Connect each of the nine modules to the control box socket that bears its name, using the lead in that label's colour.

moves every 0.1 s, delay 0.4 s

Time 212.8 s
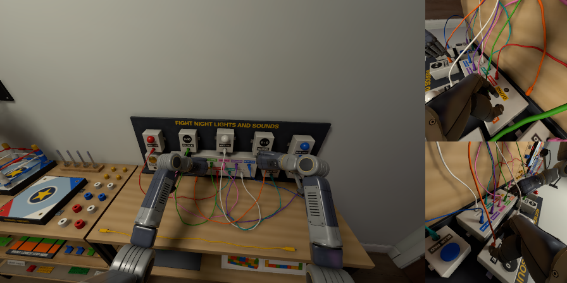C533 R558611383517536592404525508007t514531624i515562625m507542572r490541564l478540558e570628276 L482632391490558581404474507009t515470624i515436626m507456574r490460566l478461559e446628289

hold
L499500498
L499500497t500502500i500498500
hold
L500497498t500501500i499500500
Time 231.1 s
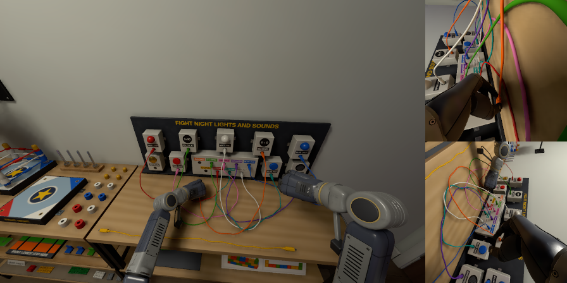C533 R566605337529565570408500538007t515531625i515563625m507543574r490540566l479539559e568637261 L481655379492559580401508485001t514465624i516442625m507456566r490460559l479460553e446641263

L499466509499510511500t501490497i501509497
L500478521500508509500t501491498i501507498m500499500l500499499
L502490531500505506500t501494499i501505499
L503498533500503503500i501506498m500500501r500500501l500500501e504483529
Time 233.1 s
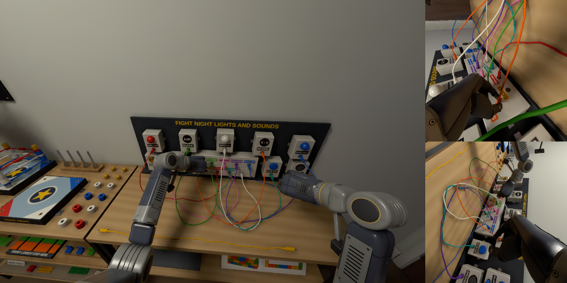C533 R566605337529565570408500539007t515531625i515563625m507543574r490540566l479539559e568637260 L482631393496560580402483509001t513465624i516442626m507455563r490457556l478459551e445627290

L497499506t501484495i502516494
L498499506t501482494i503518493
L499499505t501480493i503520492
L499499504502499500500t501478491i504522490
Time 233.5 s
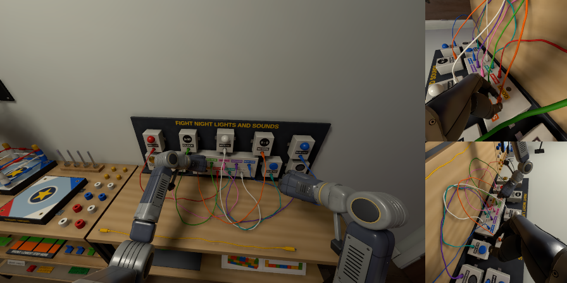C533 R566605337529565570408500539007t515531625i515563625m507543574r490540566l479539559e568637261 L483631394497560580402483509001t514465624i516442625m507455563r490457556l478459551e446626292

L499499504
hold
hold
hold
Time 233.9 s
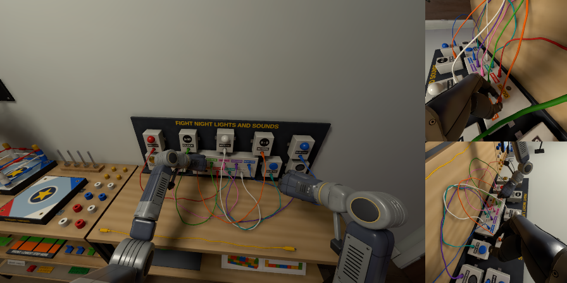C533 R566605338529565570408500539007t515531625i515563625m507543574r490540566l479539559e568637261 L482631395497560580402483509000t514464624i516443625m507455563r490457556l478459551e446625292

L499499501500500500500t501480492i504520491
L500500499t500485495i502515494
L500500499t500495499i501505499
Lt500501500i500499500
Lt501502500i500498500
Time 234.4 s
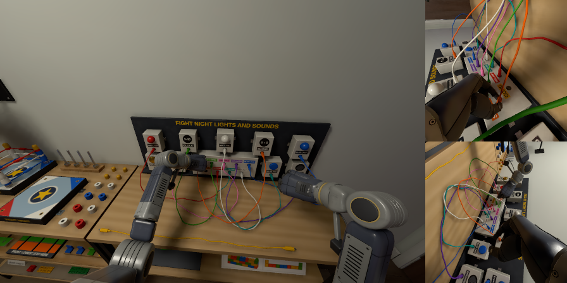C533 R566605338529565570408500538007t515531625i515563625m507543574r490540566l479539559e568637261 L482631395496560580402482508000t514464624i516443625m507455563r490457556l478459551e446626292

Lt501503500i500497500
hold
hold
Lt500501500i499499500m500501504r500501504l500501503
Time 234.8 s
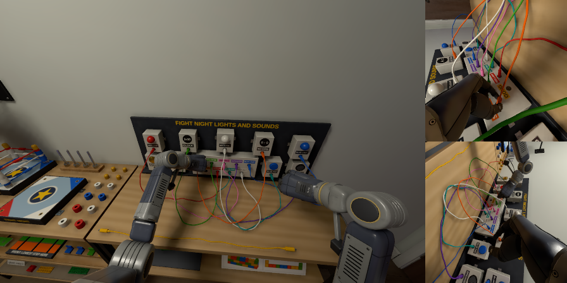C533 R566605337529565570408500538007t515531625i515563625m507543574r490540566l479539559e568637261 L482631394496560580402482508003t514466624i516441626m507455563r490457556l478459551e446626291

L499499498501501500500i499499500
L499501493508502499500m500502505r500503504l501503504
L498504489516502498500i500499500m499500506r500501505l501501505
L497505487519503498500r500501505
L498504488518503499500m499499504r500499503
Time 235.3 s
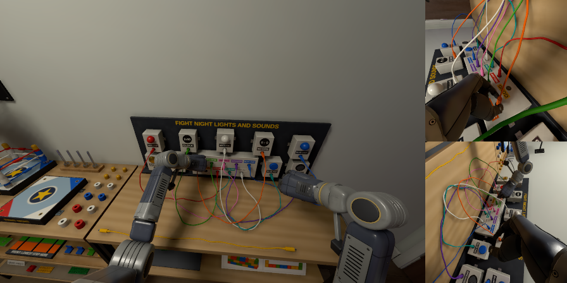C533 R566605337529565570408500539007t515531625i515563625m507543574r490540566l479539559e568637260 L482631394496560580402482509006t515468624i515438626m507456566r490458558l478459553e445626291

L498502492511502500500r500500502l500500502
L499500497504501500500m500500502
hold
hold
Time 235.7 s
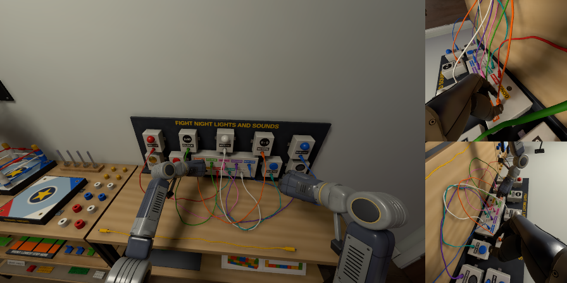C533 R566605337529565570408500538007t515531625i515563625m507543574r490540566l479539559e568637261 L482632391500544590402483509007t515469624i515437626m506457571r490460564l479461558e445633281

L500500499501500500500i500502500
Lt501496499i501506498m500500499r500500499l500500499
L500499499501500500500t500497500i500504500m500499500r499500500l501500500
Lt500496500i500504500l501500500
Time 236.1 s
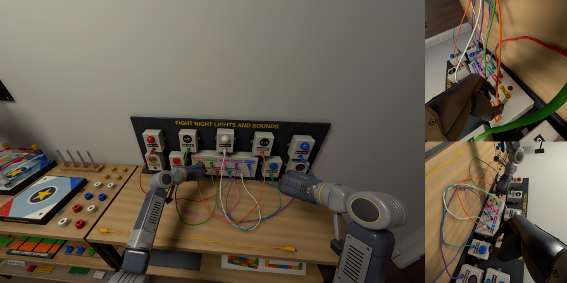C533 R566605337529565570408500539007t515531625i515563625m507543574r490540566l479539559e568637261 L482632390502534594402482509007t515469624i515437626m506457574r490460566l479461560e445635276

Li500503501m500500501r500500501
Lt500497500i500505500
Lt500496500i500501500
Lt500499500i500503499
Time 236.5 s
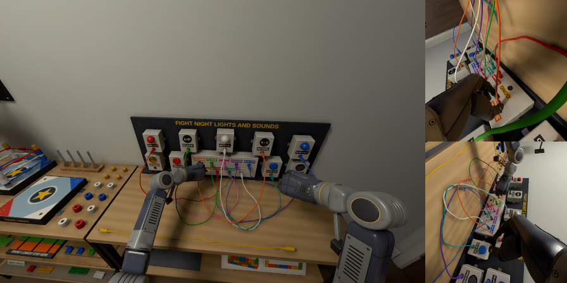C533 R566605337529565570408500538007t515531625i515563625m507543574r490540566l479539559e568637261 L482632390502533594402482508002t515466624i516441625m506456574r490460566l479461559e445636276

Lt500495498i501507497m500500498r500500498l500500499
Lm500500497r500500497l500500497
Lt501494498i501507498m500500497r500500497
Lt501496499i501505499m500500497r500500497l500500497
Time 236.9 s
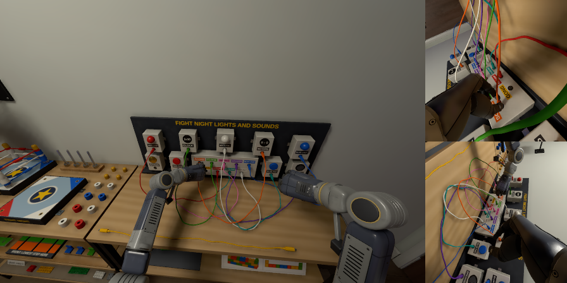C533 R566605337529565570408500539007t515531625i515563625m507543574r490540566l479539559e568637261 L482632390502533594402482508000t515464625i516443626m506456575r490460566l479461560e445636276

Lm500500497l500499498
Lm500500497r500499498
hold
L501500501
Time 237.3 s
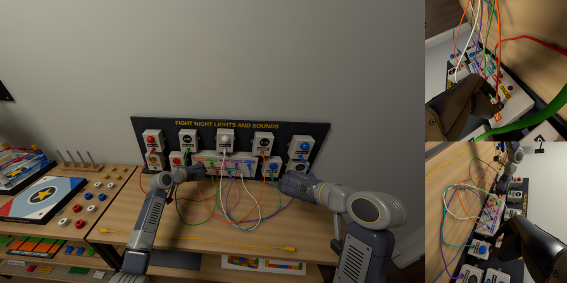C533 R566605337529565570408500538007t515531625i515563625m507543574r490540566l479539559e568637261 L482632390502533594402482508000t515464624i516445625m506456571r490460563l479461556e445636276

L502501502
L501499504501499500500
L499498508
L498497512502499500500
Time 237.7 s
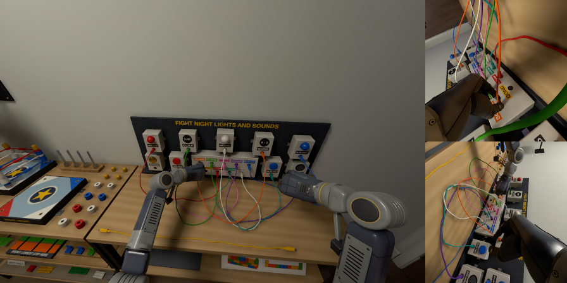C533 R566605337529565570408500539007t515531625i515563625m507543574r490540566l479539559e568637261 L482633390502533594402482508000t515464624i517446625m506456568r490459561l479460555e445636276

L497496515t499494498i500505498m500500499r500499499l500500499
L497496515502498500500i501506498r500499498
L497499511t499492498m500499498l500499498
L497499506501500500500m500499498r499499498
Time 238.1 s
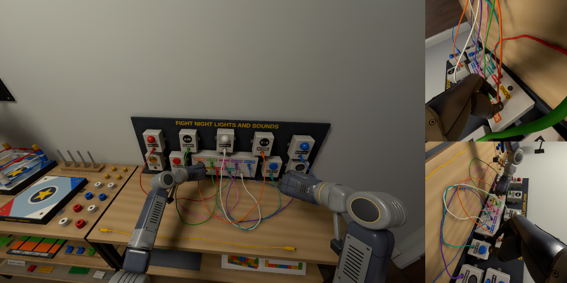C533 R566605338529565571408500539007t515531625i515563625m507543574r490540566l479539559e568637261 L482633391502533594402482508000t517464624i517446625m506456568r490459561l479460555e445636277

L499499502500501500500i500506498m500500498
L500499501
L500499502
hold
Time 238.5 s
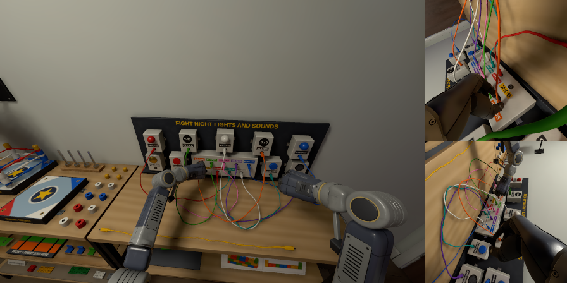C533 R566605338529565571408500539007t515531625i515563625m507543574r490540566l479539559e567637262 L482632393501532595402482507000t517464624i517447625m506456566r490458559l478459554e445635279

hold
L500499500500500499500
L501499497t500495498i501505498l500500499
Lt500498499i500502499l500500499
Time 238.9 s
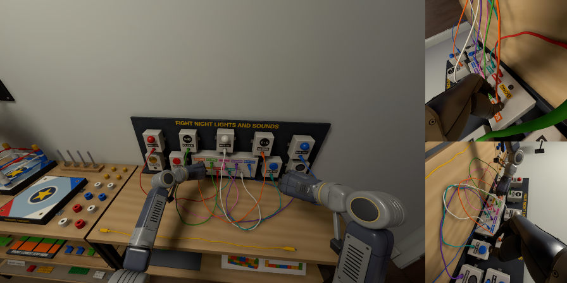C533 R566605338529565570408500538007t515531625i515563625m507543574r490540566l479539559e568637261 L483632392502533595402482508000t516464624i516446625m506456565r490458558l478459553e445635277

Lt500501500i500499500l500500501
Lt501502500i500497500l500500501
Lt500503500i499496500
Lt500504500i499495500
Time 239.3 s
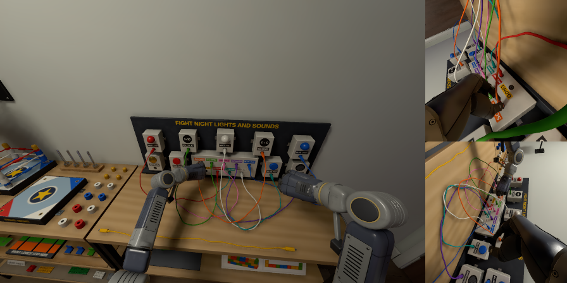C533 R566606337529565570408500539007t515531625i515563625m507543574r490540566l479539559e568637261 L483632391502533594402483508000t516465624i516446625m506456565r490458558l478459553e445635276

Li499494500m500501503r500502503l501501502
Lt499501500m500501505r500502504l501501503
R499501498500501500500 L500498497i499497501m500500504r500500502l500500503
R499507495500507501500 L501491491499497499500m500499504r500500502l500500503
